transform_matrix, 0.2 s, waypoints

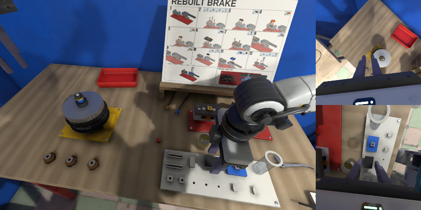R 323 -167 42, 0 0 -100, -99 14 0, 50. L 456 342 287, 19 18 -97, 71 -71 1, 20. Base. Head 0 48. Camera 149 0 482, 67 0 -74, 0 -100 0
right matrix: -0.142 -0.990 0.001 0.323 -0.990 0.142 0.001 -0.167 -0.001 -0.001 -1.000 0.042; gripper: 0.050
left matrix: 0.681 0.707 0.190 0.456 0.684 -0.707 0.179 0.342 0.261 0.008 -0.965 0.287; gripper: 0.020
base: 0.000 0.000 0.000
head: 0.000 0.836

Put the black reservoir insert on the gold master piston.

right matrix: -0.142 -0.990 0.001 0.323 -0.990 0.142 0.005 -0.167 -0.005 0.000 -1.000 0.043; gripper: 0.010
left matrix: 0.689 0.699 0.192 0.456 0.677 -0.715 0.173 0.342 0.258 0.011 -0.966 0.286
head: -0.016 0.837
